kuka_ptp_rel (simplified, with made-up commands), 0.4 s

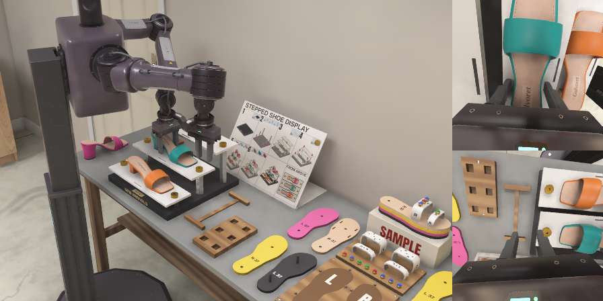R joints 98 51 -116 125 -71 -7 131, 359 -191 219, 0 0 -100, -51 86 0, 36. L joints 86 19 -118 118 -65 -17 -63, 300 54 145, 0 0 -100, -93 -36 0, 63. Torso joints 877. Base. Camera -200 -1689 1106, 35 81 -48, 92 -39 1

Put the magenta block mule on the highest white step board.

L: PTP_REL {A1 4.63, A2 1.50, A3 4.28, A4 5.13, A5 -4.47, A6 4.58, A7 4.08}
